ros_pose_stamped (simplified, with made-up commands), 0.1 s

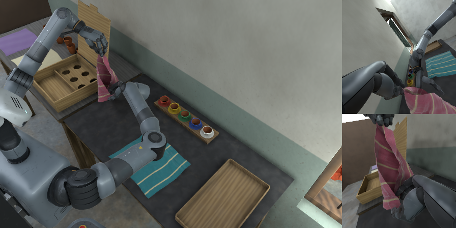R 611 151 950, -46 63 -63, 81 58 -1, 32, tips 17 23 123, 26 71 124, 6 71 124, -15 71 121. L 664 212 1153, 7 -29 -95, -21 93 -30, 0, tips 15 -40 124, 24 -49 125, 6 -48 125, -13 -47 121. Base. Camera -137 -661 1945, 59 35 -73, 52 -86 0
right_pose: {position: {x: 0.6109, y: 0.1506, z: 0.9502}, orientation: {x: -0.413, y: -0.802, z: -0.193, w: 0.387}}
right_gripper: {position: 0.0317}
right_thumb: {thumb_x: 0.0170, thumb_y: 0.0228, thumb_z: 0.1233}
right_index: {index_x: 0.0257, index_y: 0.0709, index_z: 0.1245}
right_middle: {middle_x: 0.0056, middle_y: 0.0710, middle_z: 0.1245}
right_ring: {ring_x: -0.0148, ring_y: 0.0713, ring_z: 0.1208}
left_pose: {position: {x: 0.6645, y: 0.2117, z: 1.1528}, orientation: {x: -0.112, y: 0.982, z: -0.150, w: 0.019}}
left_gripper: {position: 0.0000}
left_thumb: {thumb_x: 0.0150, thumb_y: -0.0404, thumb_z: 0.1239}
left_index: {index_x: 0.0237, index_y: -0.0493, index_z: 0.1246}
left_middle: {middle_x: 0.0056, middle_y: -0.0478, middle_z: 0.1248}
left_ring: {ring_x: -0.0126, ring_y: -0.0474, ring_z: 0.1210}
base: {forward: 0.0000, left: 0.0000, turn_left: 0.000}

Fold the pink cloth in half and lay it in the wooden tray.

right_pose: {position: {x: 0.6089, y: 0.1519, z: 0.9500}, orientation: {x: -0.413, y: -0.802, z: -0.193, w: 0.387}}
right_thumb: {thumb_x: 0.0169, thumb_y: 0.0223, thumb_z: 0.1237}
right_index: {index_x: 0.0257, index_y: 0.0706, index_z: 0.1238}
right_ring: {ring_x: -0.0149, ring_y: 0.0713, ring_z: 0.1208}
left_pose: {position: {x: 0.6644, y: 0.2116, z: 1.1530}, orientation: {x: -0.112, y: 0.982, z: -0.150, w: 0.019}}
left_thumb: {thumb_x: 0.0200, thumb_y: -0.0642, thumb_z: 0.1140}
left_index: {index_x: 0.0228, index_y: -0.0364, index_z: 0.1186}
left_middle: {middle_x: 0.0056, middle_y: -0.0405, middle_z: 0.1210}
left_ring: {ring_x: -0.0130, ring_y: -0.0473, ring_z: 0.1210}
